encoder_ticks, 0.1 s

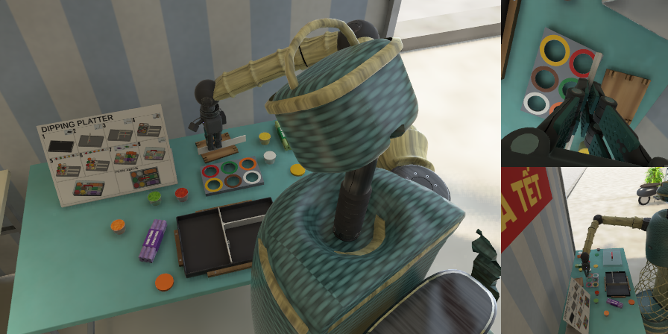R joints 100 37 59 93 96 65 -21, 801 -182 943, 2 0 -100, 96 -27 2, 3. Torso joints 766. Base. Camera -192 350 2039, 55 -38 -74, -60 -80 -3
3185,2466,2725,3109,3140,2783,1806,3,766,0,0,2048

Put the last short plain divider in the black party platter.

3197,2487,2719,3210,3109,2785,1906,0,766,0,0,2048
